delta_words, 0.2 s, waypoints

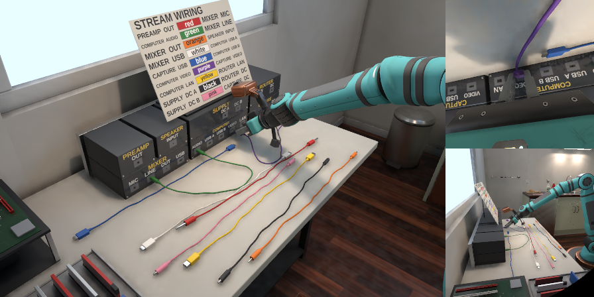R 71 639 1073, -58 64 51, -66 0 -75, 20. Camera 677, 0 56 83, 100 0 0

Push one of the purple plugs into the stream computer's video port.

R left 3 away 1 tipaway 0 close 20
